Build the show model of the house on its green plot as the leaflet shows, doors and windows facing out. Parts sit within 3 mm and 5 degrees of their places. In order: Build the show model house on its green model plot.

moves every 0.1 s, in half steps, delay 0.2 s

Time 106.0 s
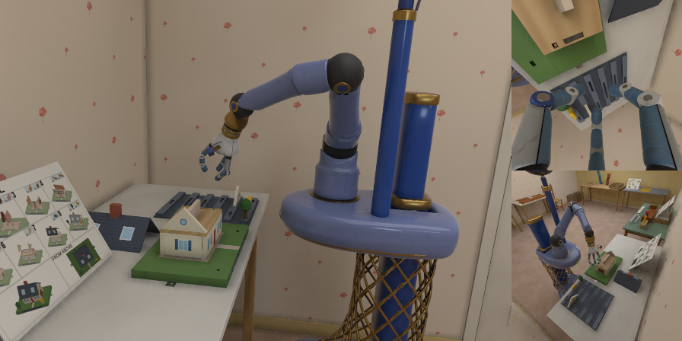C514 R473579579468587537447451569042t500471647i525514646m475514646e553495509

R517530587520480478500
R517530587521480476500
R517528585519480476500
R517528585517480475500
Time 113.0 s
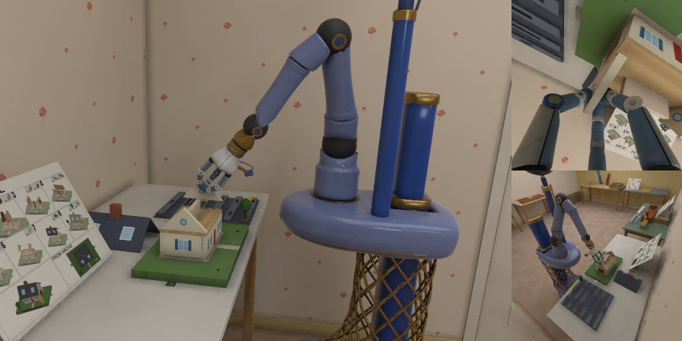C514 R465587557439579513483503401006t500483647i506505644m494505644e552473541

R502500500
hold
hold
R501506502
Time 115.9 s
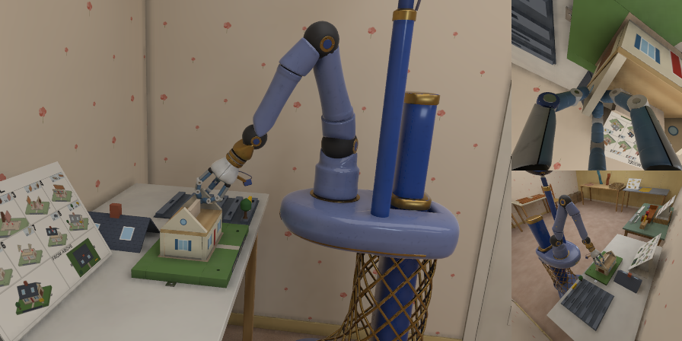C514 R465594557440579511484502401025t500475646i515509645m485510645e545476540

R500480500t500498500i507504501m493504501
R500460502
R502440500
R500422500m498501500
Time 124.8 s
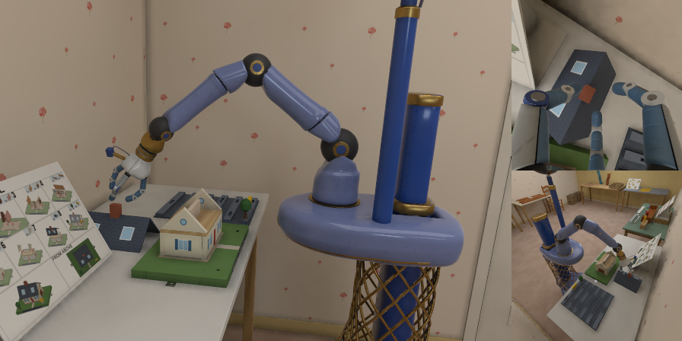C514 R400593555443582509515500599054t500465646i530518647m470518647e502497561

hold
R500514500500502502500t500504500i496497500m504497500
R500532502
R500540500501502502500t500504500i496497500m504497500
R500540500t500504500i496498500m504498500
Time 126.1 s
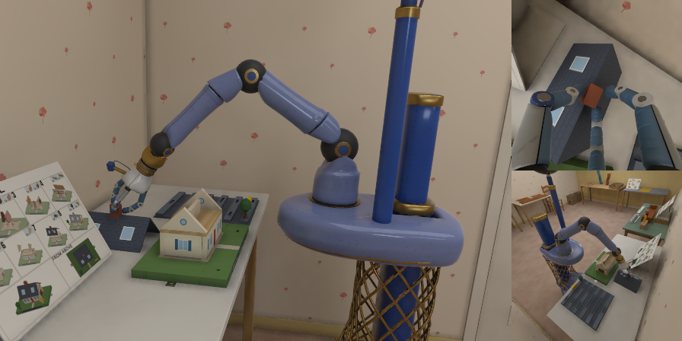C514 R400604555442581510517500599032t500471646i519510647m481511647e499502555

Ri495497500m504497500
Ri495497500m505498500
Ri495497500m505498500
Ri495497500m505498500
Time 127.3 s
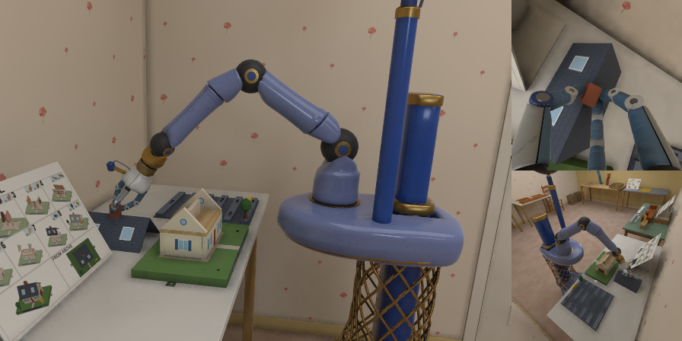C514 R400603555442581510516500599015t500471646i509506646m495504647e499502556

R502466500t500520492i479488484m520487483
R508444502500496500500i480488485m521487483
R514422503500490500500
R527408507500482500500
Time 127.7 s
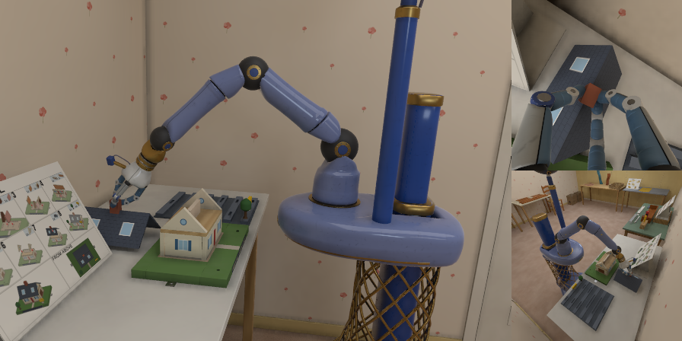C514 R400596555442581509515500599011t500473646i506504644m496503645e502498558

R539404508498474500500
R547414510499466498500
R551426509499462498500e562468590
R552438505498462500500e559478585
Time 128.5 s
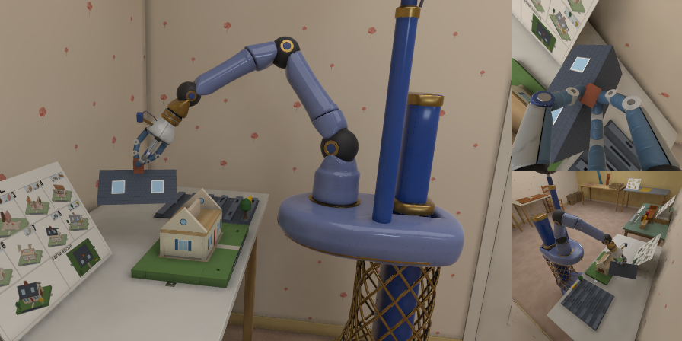C514 R420566557444581483470499595010t500473646i506503644m496503645e527483587

R549466494498462500500
R548470492499462498500
R546470489499460498500
R545472487498460500500
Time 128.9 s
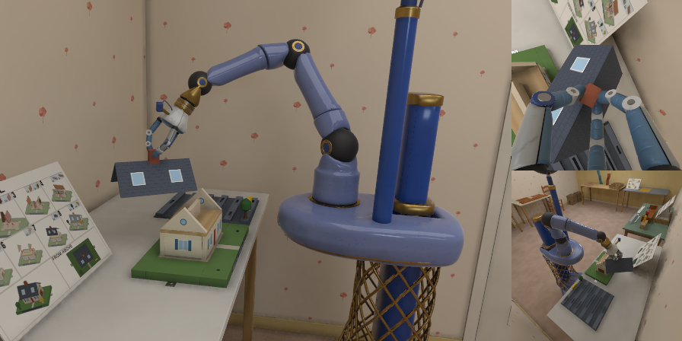C514 R431559555451582468444499583010t500473646i506503644m496503645e535485599

R545476485498460500500e514530549
R546480483498460500500e507532545
R544484480498462500500e501528535
R543490476500462498500e496528530
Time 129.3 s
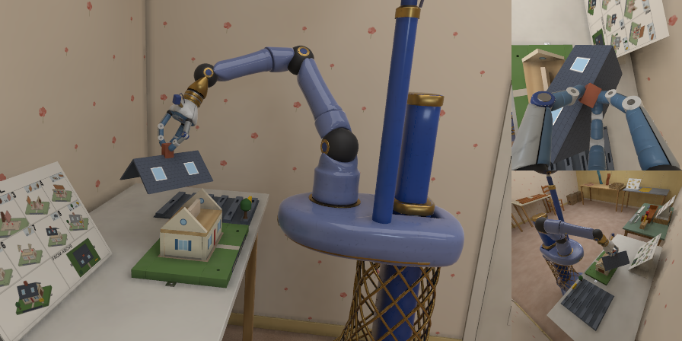C514 R441554551463582456423499564010t500473646i506503644m496503645e539490609

R542496474500462498500e489528526
R540504471498462500500e486528521
R541514469498460500500e481530518
R540534467500462498500e473536518
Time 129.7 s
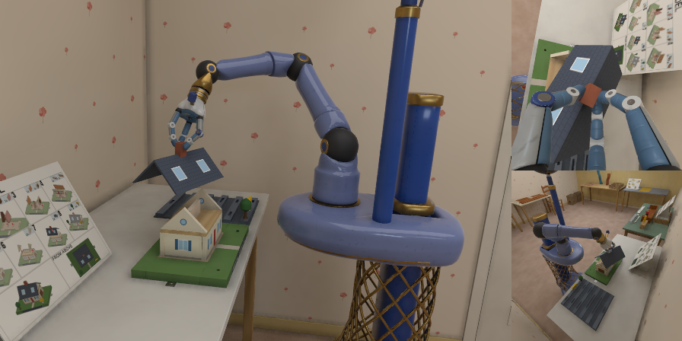C514 R450553545476582448408499540010t500473646i506503644m496503645e538495614

R536556466500466498500e467538516
R525572473498474500500
R517576484498484500500
R508564494
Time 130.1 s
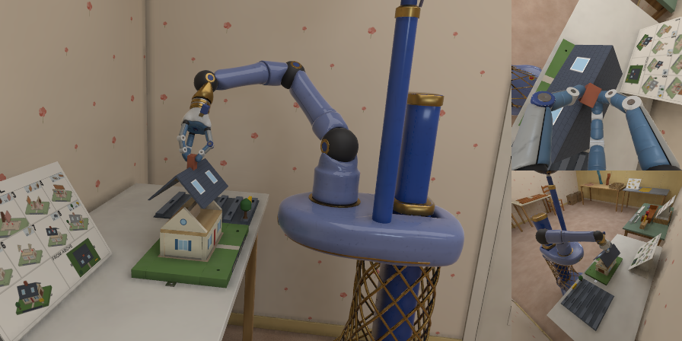C514 R458564538491582443401500516010t500473646i506503644m496503645e532503617

R502548499500498500500
R502526500
hold
hold
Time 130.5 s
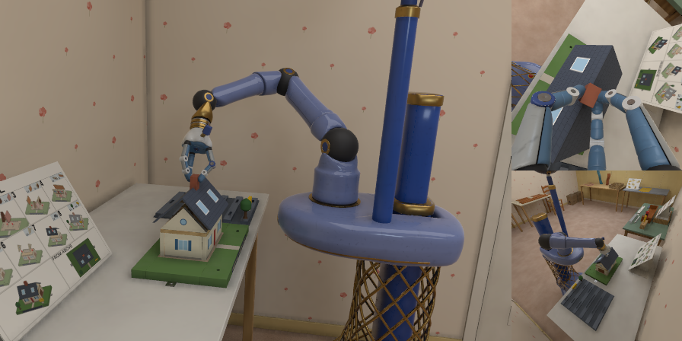C514 R459575537493582443401500512010t500473646i506503644m496503645e529507619

hold
hold
R496504501501498496500
R492512500500496494500
R494512499
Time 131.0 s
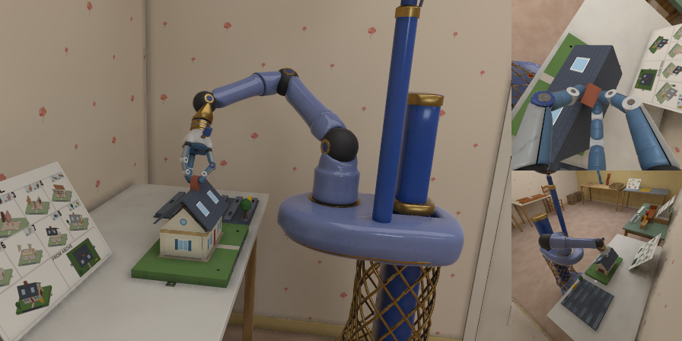C514 R459575537493582443401500512010t500473646i506503644m496503645e528507618

R498508500
R502506500
R500506500
R500508502
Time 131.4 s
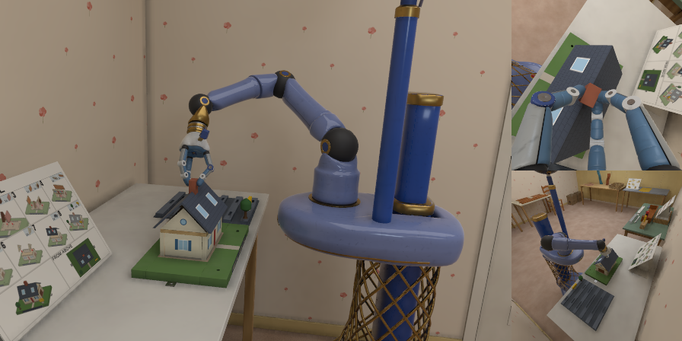C514 R458578537496582442401503511010t500473646i506503644m496503645e526509618

R502508500
R502508500
R500508500
R500508500
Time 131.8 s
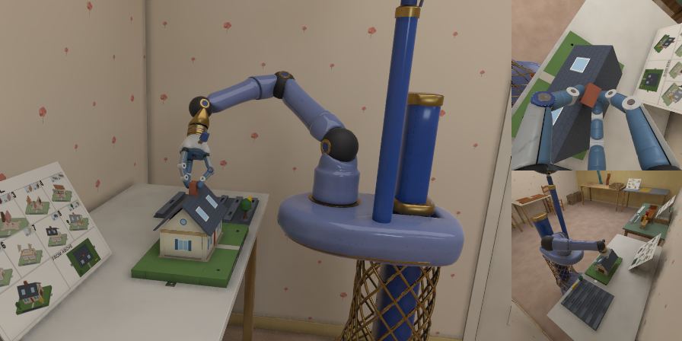C514 R458580537496582443401503511010t500473646i506503644m496503645e525509619

R500504500
hold
hold
Rt500510497i489494494m511493493
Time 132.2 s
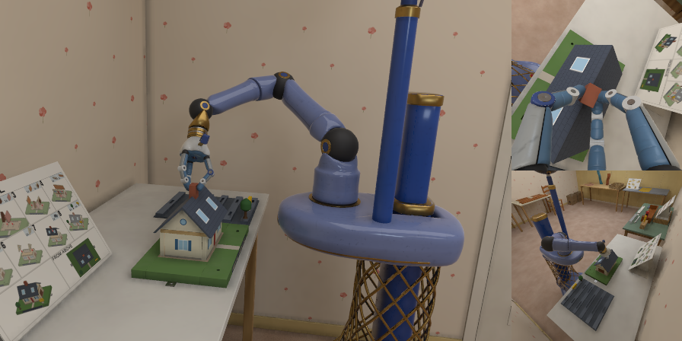C514 R458581537496582442401503511014t500471647i508505645m495504646e525510619

R500500500t500501500i499500500m501500500
Rt500499500i501500500m499500500
Rt500499500i501501500m499501500
Rt500498499i501500499m498500499
Rt500498499i502501499m498501499
Rt500491500i512506501m488506500
Ri517509501m479511500
Rt500495501i515508502m482510501
Rt500500501m489506501
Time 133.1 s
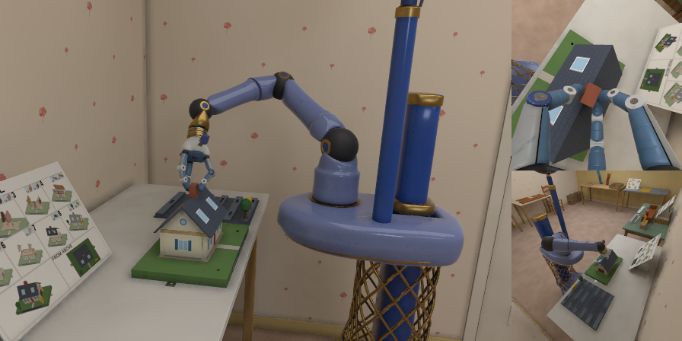C514 R458581537496582443401503511026t500466646i513508645m489507645e525510619

R500498500t500496500i509505501m492505501
Rt500495500i508505501m493504501
Rt500496499
Rt500501500
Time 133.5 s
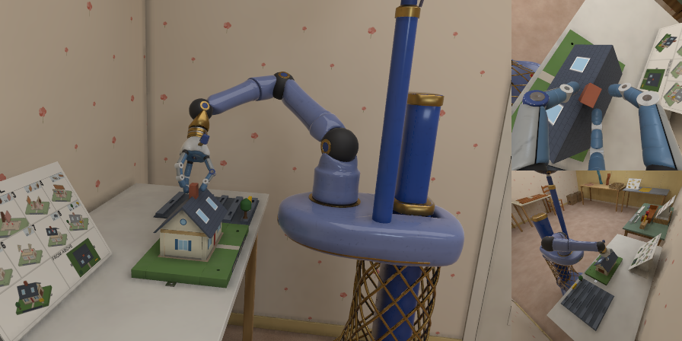C514 R458581537496582443401503511055t500460647i528516647m472517646e525510619

R500488500t500503500
R500470500t500504501e508496502
R508450510501504502500t500503500
R518436527504508507500
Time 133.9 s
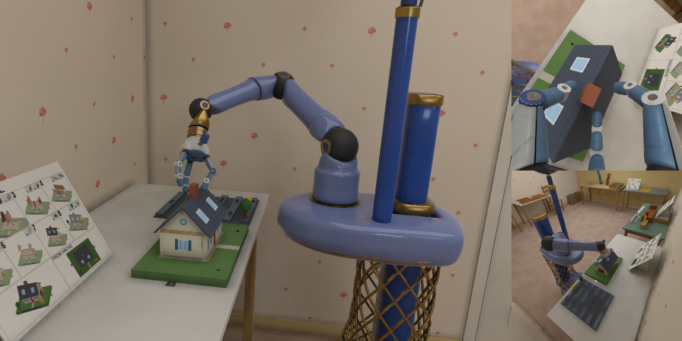C514 R458579537496582443401503511059t500461647i532518647m469518647e526509619

R535448550511514513500
R550478573518520517500
R557506583521522514500e614448498
R557524583525520508500e600454487
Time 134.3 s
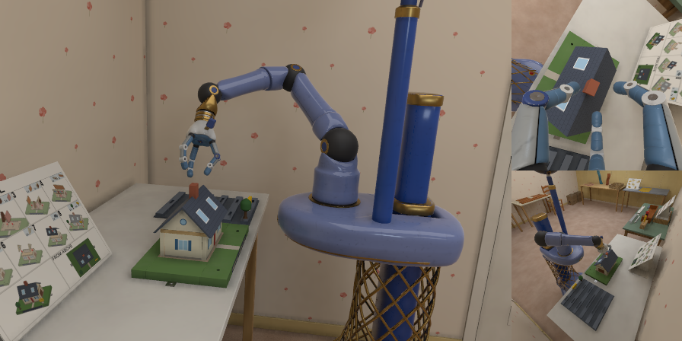C514 R463568546485584449402494519057t500463647i532518647m468519647e544497619

R556536580528520503500e583452468
R554540578531520500500e566448453
R550542573532520496500e542448443
R546544570533518492500
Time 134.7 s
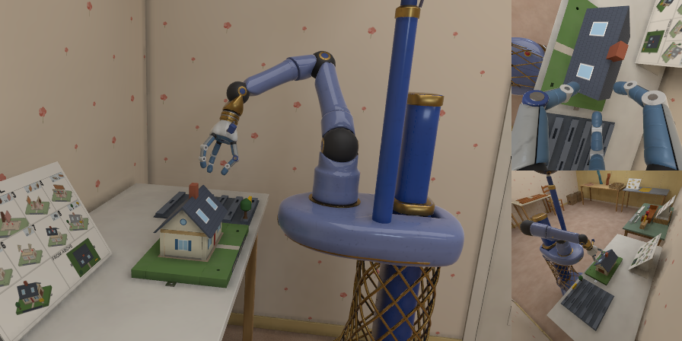C514 R475574564472591469407483532058t500463647i532518647m468519647e564487613

R541542564534516488500
R539540557535516486500
R536540553535516484500
R533538550535514484500e452470428
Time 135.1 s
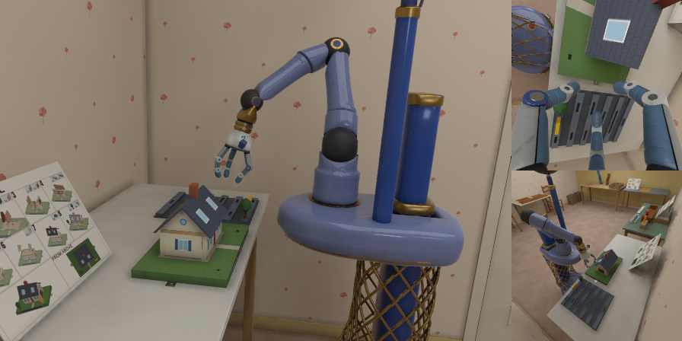C514 R485584580476597495411480540058t500463647i532518647m468519647e565476598

R531536547533514484500
R528536544533514484500
R524536541533512484500
R522536537531510483500e435522519
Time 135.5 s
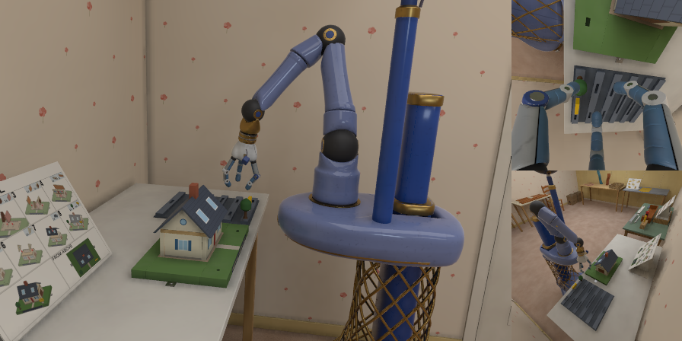C514 R493592591488597521413480544058t500463647i532518647m468519647e554472587

R516536527522508487500e442530533
R509536515514506493500e449530530
R503526505
R500512500504500499500
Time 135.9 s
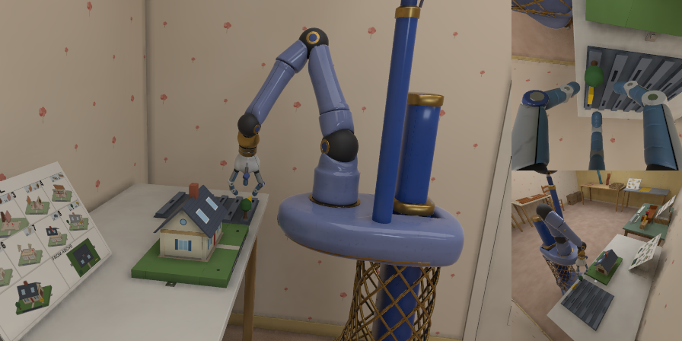C514 R498600599499592538414480547058t500463647i532518647m468519647e543478592

R500502500
hold
hold
R501516502
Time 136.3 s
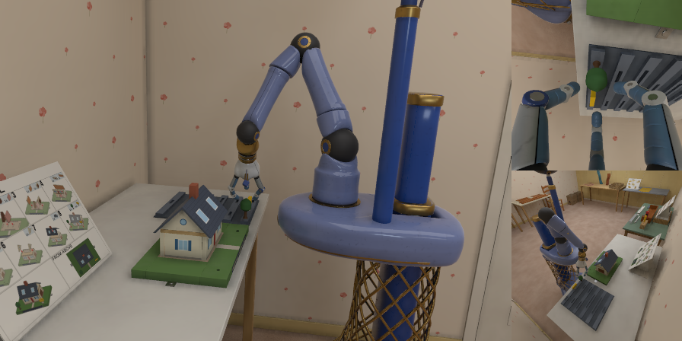C514 R498602599500591541414479547058t500463647i532518647m468519647e540479593

R501532502500502500500
R500538502
R500538500
R502530500
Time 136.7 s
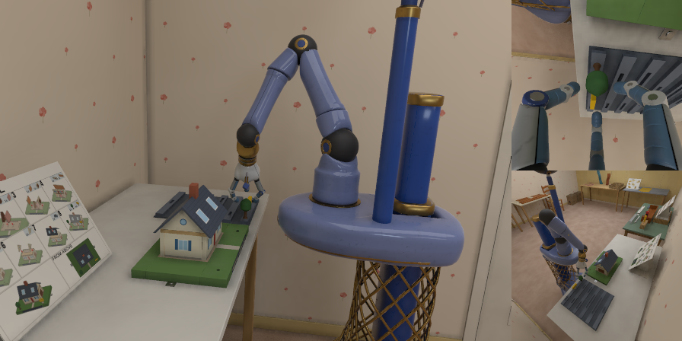C514 R498607600501591541414479547058t500463647i532518647m468519647e536483597

R502522500
hold
R500502498
hold
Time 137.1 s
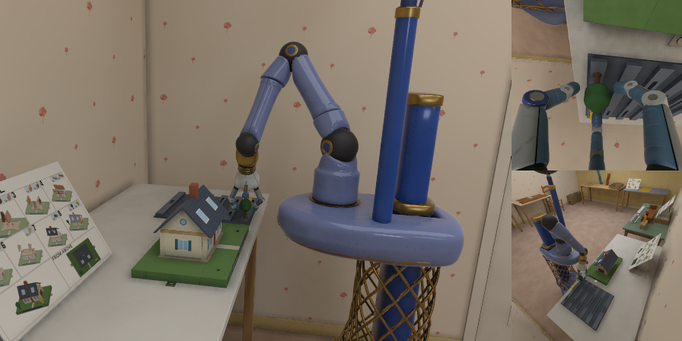C514 R498613600501591541414479547058t500463647i532518647m468519647e531486599

hold
Rt500503500i497498500m503498500
Rt500508500i492495500m508495500
Rt500509500
Rt500504499i494497498m505497498
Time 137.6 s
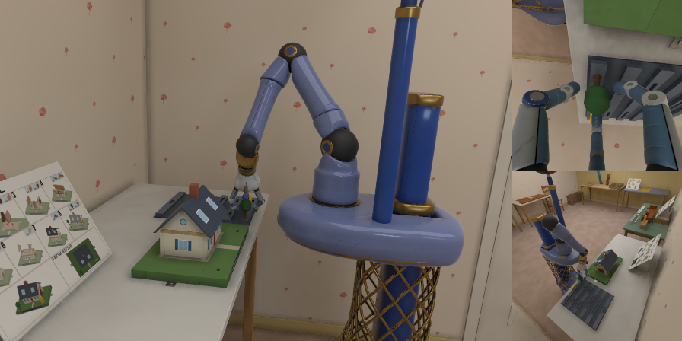C514 R499613600501591541414479547052t500466647i529517647m471517647e531486599

Rt500501500i497499500m502499500
Rt500502500i499500500m501499500
Rt500504499i495497499m504497499
Rt500501500i498499500m501499500
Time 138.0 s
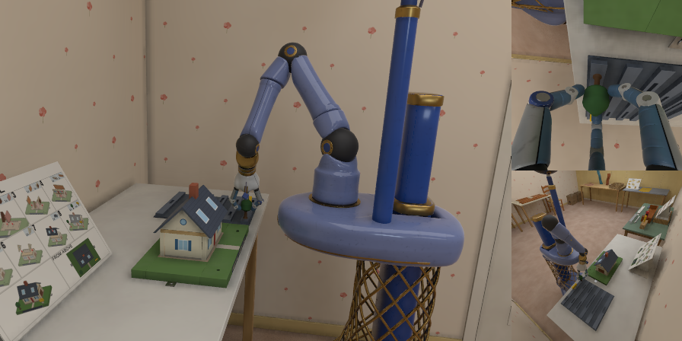C514 R498613600500591541414479547041t500471646i524514646m476514646e531486599

hold
Rt500504499i495497498m505498499
Rt500508497i491494496m509495496
Rt500509497i489493495m511494495
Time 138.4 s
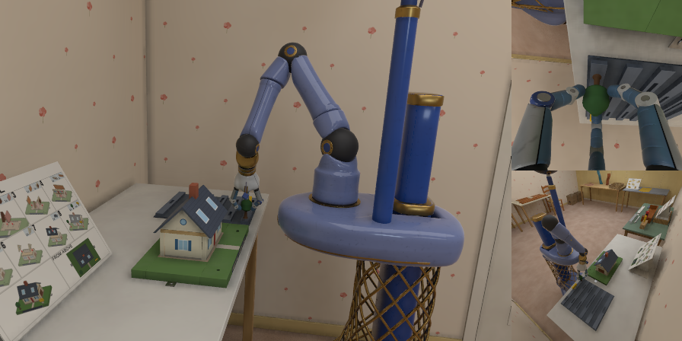C514 R498613600500591541414479547039t500472646i523514647m476513647e531486599

Rm510494496
R500498502
R500494502
R500482500m508494497
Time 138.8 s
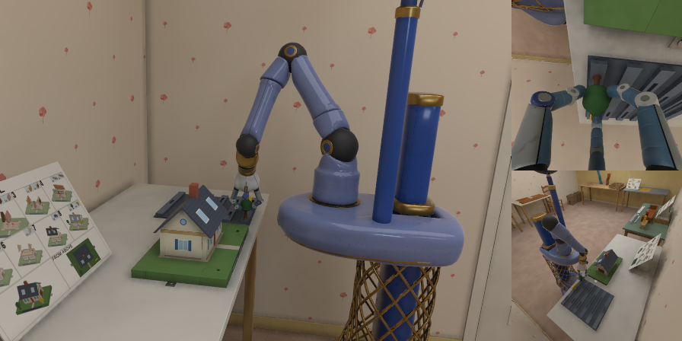C514 R498613600501591541414479547036t500473646i522512646m478513646e532486599

R499468496
R497454481e528470470
R496446460e528468462
R492452434500498498500e511474457
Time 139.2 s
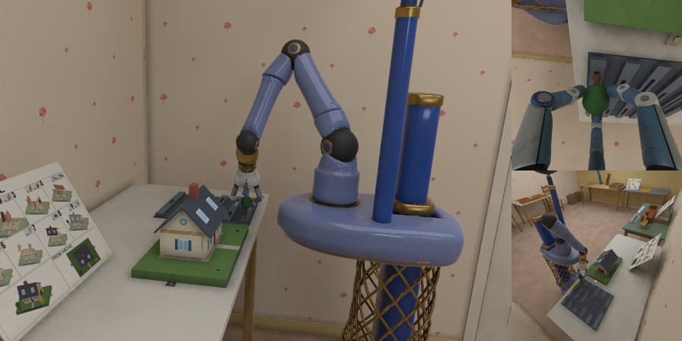C514 R498608599500591541415479547035t500473646i522512646m478512646e536481595

R487464412500496498500e490486458
R484478401500496500500e474498464
R485486397500496500500e462506470
R487492398498496500500e453512474
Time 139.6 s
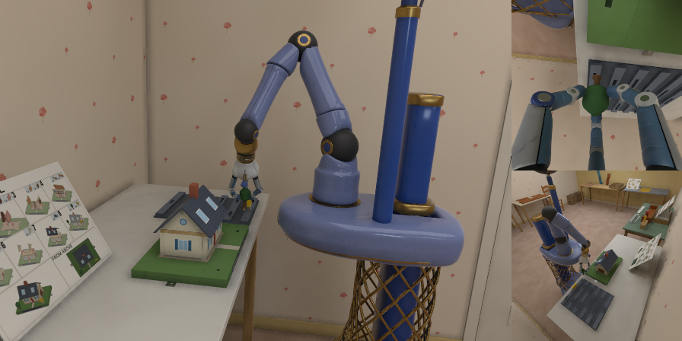C514 R496599583500591542414479546035t500473646i522512646m478512646e536478586

R486494395498496500500e447518472
R486498395499496498500e442524467
R485500397499496498500e440528462
R485502397498496500500e441528458
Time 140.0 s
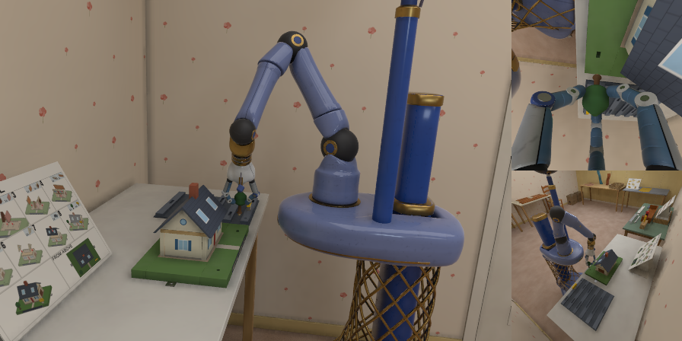C514 R492597558498591542412479543035t500473646i522512646m478512646e524481579

R487502398498496500500e445532451
R487504398500496500500e448534445
R485504397500496500500e451536442
R485506397498496500500e456536439
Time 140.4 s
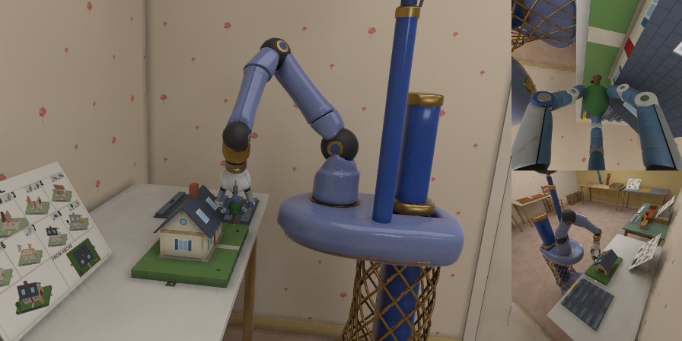C514 R489597538498591541411479540035t500473646i522512646m478512646e512488568

R485506399498496501500e461538436
R485508399498494501500e466540431
R487512400t500509497i491494496e471542429
R488516410498496500500e476542432
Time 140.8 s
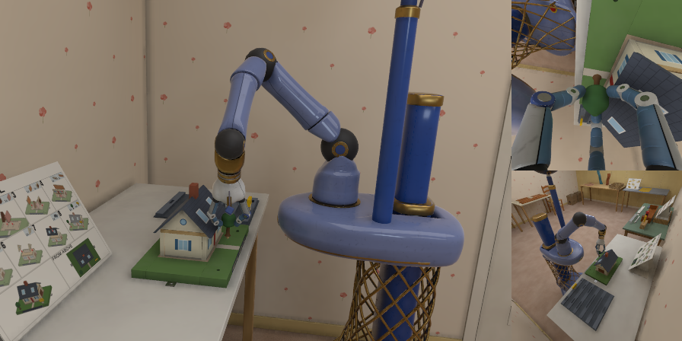C514 R486598516497591541410480538035t500473646i522512646m478512646e503497553

R488520425e482540442
R492526450500496502500e488534460
R496528476
R500518494
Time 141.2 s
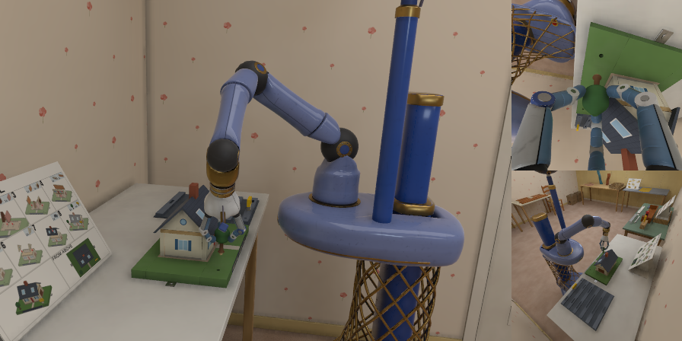C514 R483602497497591541409480536035t500473646i522512646m478512646e498506540

R500506500
R500500500498500501500
hold
hold
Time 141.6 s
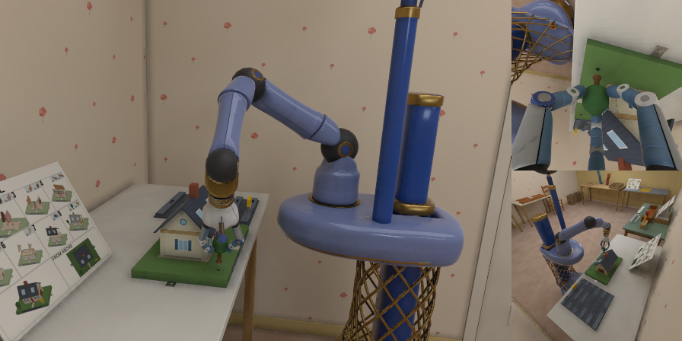C514 R483606495495591541409480535035t500473646i522512646m478512646e498508539

R498502501497500497500
R495504503493500496500
R495504503493500496500
R496504501493500496500
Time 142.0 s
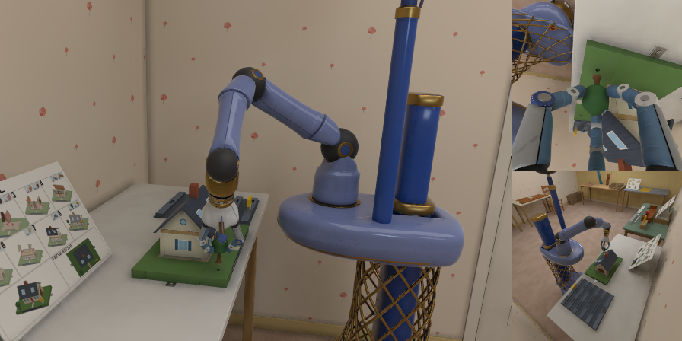C514 R483606495496592539408481536035t500473646i522512646m478512646e497508541

R498506500
R500506502499500498500i492493496
R500506500
R500508500
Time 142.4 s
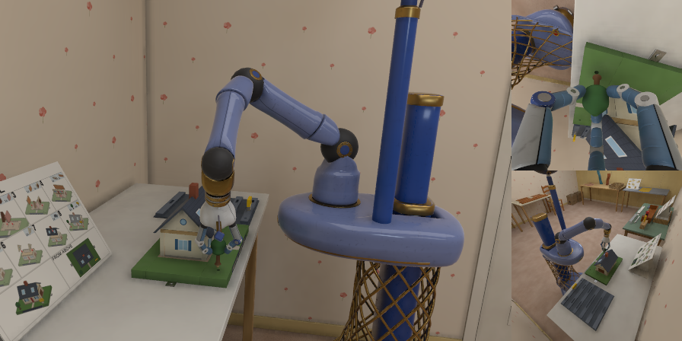C514 R482607496498594535408485536035t500473646i522512646m478512646e496508542

R500508500
R500508500
R500508500
hold
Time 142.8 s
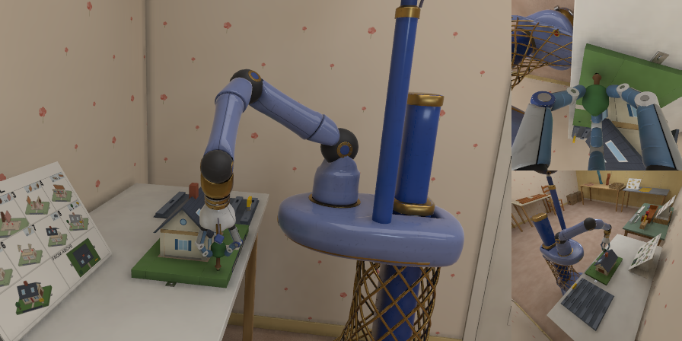C514 R482609495499594535408485536035t500473646i522512646m478512646e496509542

hold
hold
R500504502
R500508502
R500506500
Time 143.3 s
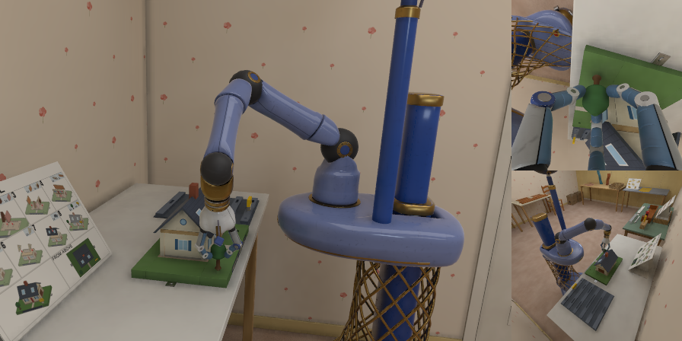C514 R482610496499594535408485536035t500473646i522512646m478512646e496510542

R500504500
Rm507494497
hold
hold
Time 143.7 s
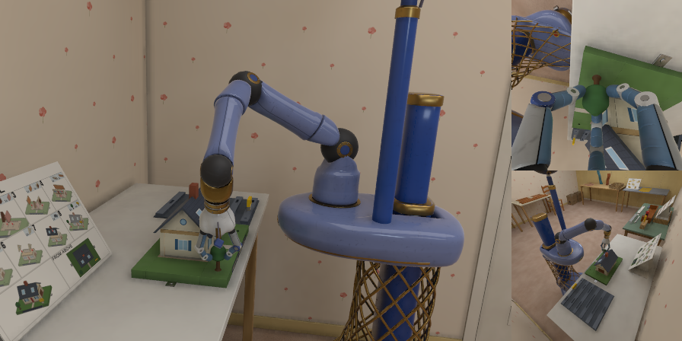C514 R482611496499594535408485536035t500473646i522512646m478512646e495510542

R500500500t500504499i496497499m504497499
R500498500t500501500i500500501m501500500
Rt500499500i501500500m499501500
Rt500498500i501501500m499501500
Ri502501499m498501499
Rt500497500i502501500m498501500
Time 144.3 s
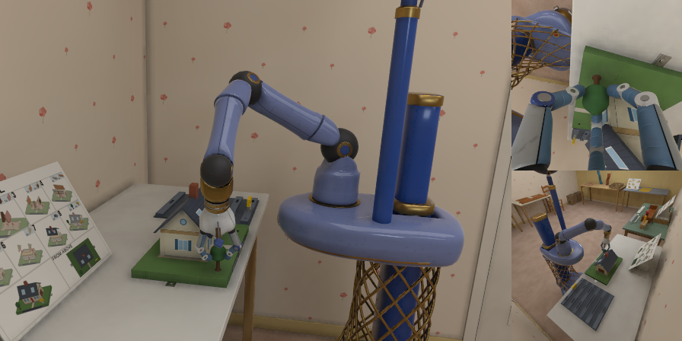C514 R482611496499594535408485536039t500471646i524513646m477513646e496510542

Rt500493500i507504500m493504500
Rt500494500
R500498500t500501500i502502500m498501500
R500484500t500503500
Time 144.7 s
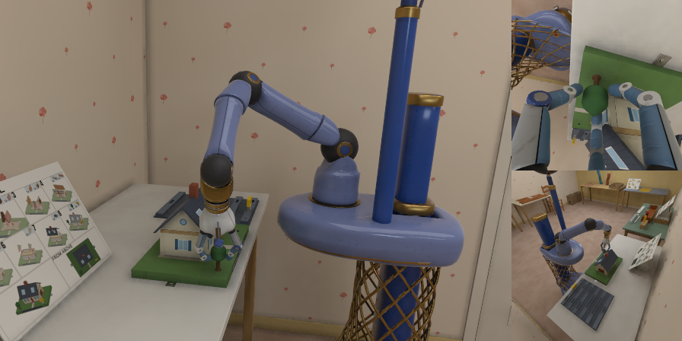C514 R482611496499594535408485536050t500465647i528516646m472516646e495510542

R501466502m501499500e505484512
R503446513497506503500e513466528
R502432525493516504500e525448546
R505436538486524505500e534442562
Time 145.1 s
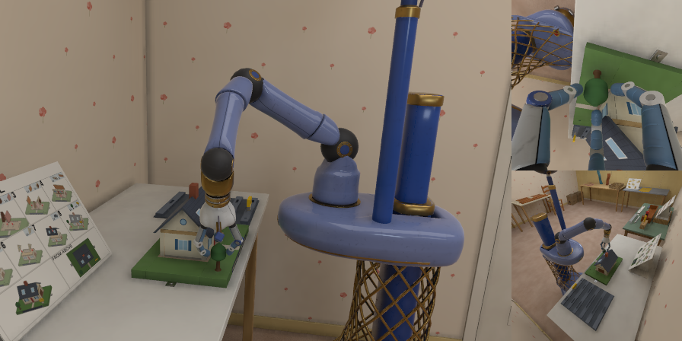C514 R482604497498594534409485538048t500468646i528516646m472516646e497506545

R508450550484530506500e539442572
R509464554484532506500e541448573
R509474554484534506500e544456569
R506482555483536504500
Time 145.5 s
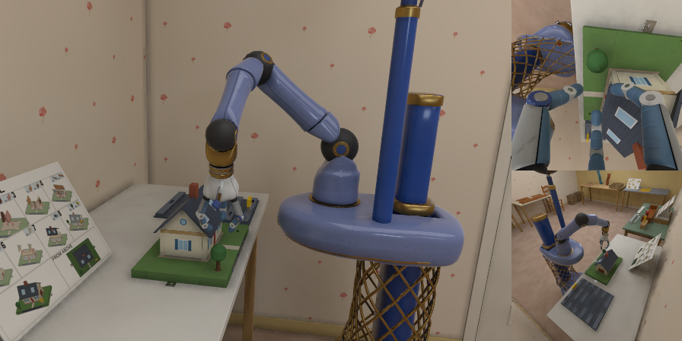C514 R484593506499597523419486557048t500468646i528516646m472516646e506493559

R508486556483536502500
R508490556485534502500
R508494556485534502500
R508496556484536500500e548480554
